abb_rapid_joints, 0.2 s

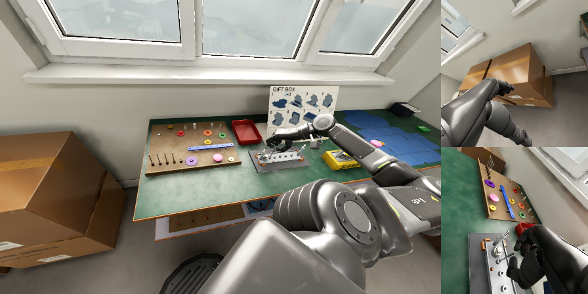R joints 114 130 -108 99 113 -59 -57, 230 -600 78, 8 2 -100, 95 30 8, 4, tips 17 33 106, 18 61 108, 6 44 72, -10 40 63, -22 40 58. L joints 110 66 -84 128 72 -83 63, 450 241 248, 0 0 -100, -100 0 0, 96, tips 15 12 123, 21 -106 124, 4 -106 125, -13 -107 122, -28 -104 102. Torso joints 197. Base. Head -46 41. Camera 120 -62 561, 43 -54 -73, -71 -70 10
T_ROB_R: MoveAbsJ [113.8,129.7,-108.2,99.0,113.3,-58.8,-57.4], vmax, fine, tool0;
T_ROB_R: g_MoveTo 4.4;
T_ROB_R: Set_thumb [17.4,33.0,106.1];
T_ROB_R: Set_index [18.1,61.1,108.0];
T_ROB_R: Set_middle [6.1,43.7,72.4];
T_ROB_R: Set_ring [-9.8,40.3,62.6];
T_ROB_R: Set_little [-21.6,39.8,57.9];
T_ROB_L: MoveAbsJ [110.3,66.1,-83.8,128.2,71.9,-83.3,62.7], vmax, fine, tool0;
T_ROB_L: g_MoveTo 96.0;
T_ROB_L: Set_thumb [15.0,12.0,123.1];
T_ROB_L: Set_index [21.1,-105.7,124.2];
T_ROB_L: Set_middle [4.0,-106.2,125.3];
T_ROB_L: Set_ring [-12.6,-106.9,121.5];
T_ROB_L: Set_little [-28.1,-104.4,102.2];
Set_torso [197.0];
Set_base [0.0,0.0,0.0];
Set_head [-45.7,41.3];

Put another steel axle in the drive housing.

T_ROB_R: MoveAbsJ [111.2,128.9,-103.9,103.8,112.2,-58.6,-51.1], vmax, fine, tool0;
T_ROB_R: g_MoveTo 4.3;
T_ROB_R: Set_thumb [17.5,32.4,105.9];
T_ROB_R: Set_index [18.0,60.9,107.9];
T_ROB_R: Set_middle [6.1,44.0,73.7];
T_ROB_R: Set_ring [-9.8,40.3,64.6];
T_ROB_R: Set_little [-21.4,39.6,59.3];
